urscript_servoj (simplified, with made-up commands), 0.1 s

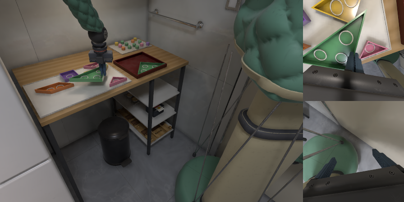R joints -50 7 -5 86 -14 -13 25, 22 -272 448, 40 -1 -92, -4 -100 -1, 110. L joints 38 109 -94 118 75 -36 18, 260 725 923, 0 0 -100, 3 -100 0, 2. Torso joints 890. Base. Camera -589 511 1405, 79 -5 -62, -3 -100 4
right: servoj([-0.8730, 0.1298, -0.0918, 1.4992, -0.2445, -0.2219, 0.4327])
right: rq_move(0)
left: servoj([0.6629, 1.8963, -1.6440, 2.0610, 1.3063, -0.6234, 0.3182])
left: rq_move(250)
set_torso([0.890])
set_base([0.000, 0.000, 0.0000])

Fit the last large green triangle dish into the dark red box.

right: servoj([-0.8729, 0.1285, -0.0913, 1.4997, -0.2457, -0.2233, 0.4322])
left: servoj([0.7029, 1.8452, -1.6059, 2.0681, 1.2900, -0.7063, 0.6292])
left: rq_move(255)
set_base([0.000, 0.000, -0.0002])
